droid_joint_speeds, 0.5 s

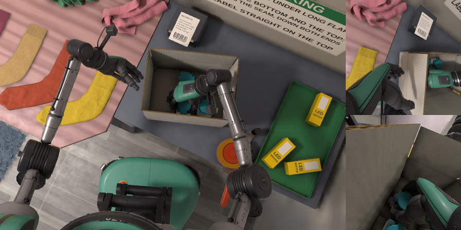R joints 40 27 -44 63 83 -86 -67, 434 -148 65, -31 -4 -95, 0 100 -4, 51, tips 15 13 124, 21 79 125, 4 79 125, -12 79 122, -28 90 109. L joints 41 8 -23 64 56 -96 59, 492 11 175, -57 -73 -38, -53 -3 85, 80, tips 15 1 125, 21 -94 125, 4 -94 125, -13 -95 122, -27 -96 107. Torso joints 386. Base. Camera 269 -131 1199, 12 2 -99, 8 -100 -1

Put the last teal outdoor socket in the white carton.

[0.00, 0.00, 0.00, 0.00, 0.00, 0.00, 0.00, 0.42, 0.000, -0.031, 0.004, 0.000, 0.020, 0.001, 0.000, 0.010, 0.002, 0.000, 0.011, 0.000, 0.000, 0.004, -0.002, 0.00, 0.00, 0.00, 0.00, 0.00, 0.00, 0.00, 0.17, 0.000, 0.000, 0.000, 0.000, 0.000, 0.000, 0.000, 0.000, 0.000, 0.000, 0.000, 0.000, 0.000, 0.000, 0.000, 0.000, 0.000, 0.000, 0.000]
